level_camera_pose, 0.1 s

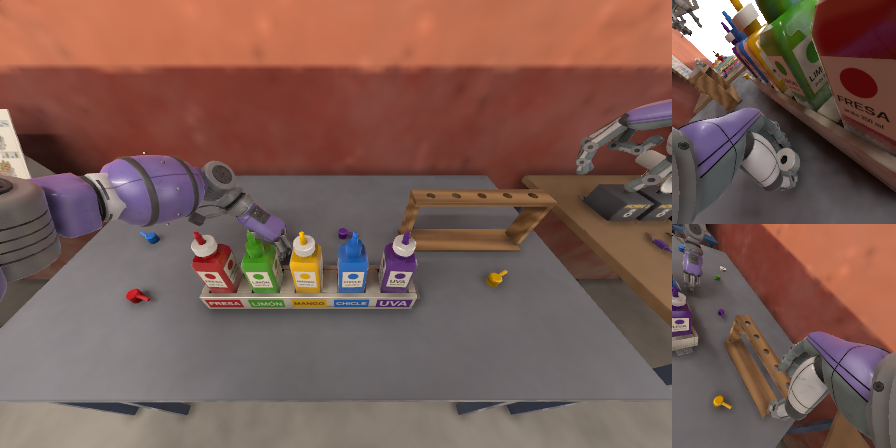R 442 199 312, 0 100 0, -49 0 87, 46, tips 15 16 124, 24 77 125, 6 77 125, -10 40 66. L -166 471 364, 0 100 0, -97 0 26, 33, tips 15 -23 124, 24 -71 125, 7 -71 126, -10 -40 66. Base. Head 0 45. Camera 487, 0 71 71, 100 0 0
R610550328500600500451500587046t500500500i500500500m500500500r500500500 L459618341500600500403500526033t500500500i500500500m500500500r500500500 B500500500 E500500

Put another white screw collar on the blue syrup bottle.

L459617341500600500403500525018t500491498i500502500m500504498r500500499
